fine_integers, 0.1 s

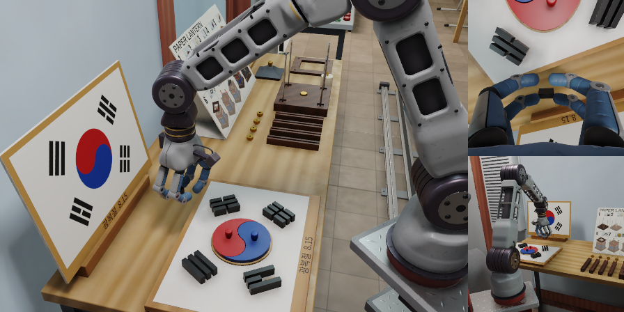R 743 -309 79, 0 0 -100, 89 45 0, 12, tips 18 -17 129, 18 11 128, -18 19 131, -18 -19 131. Base. Camera 1004 362 666, -41 -72 -57, -87 49 0
74274,-30855,7913,16414,26762,-38,1214,1843,-1668,12896,1843,1146,12810,-1842,1875,13094,-1842,-1854,13098,0,0,0

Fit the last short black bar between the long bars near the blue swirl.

73088,-25819,8213,18293,25624,-46,1197,1843,-1640,12851,1842,1154,12772,-1842,1278,12813,-1842,-1257,12815,-19,-17,-1
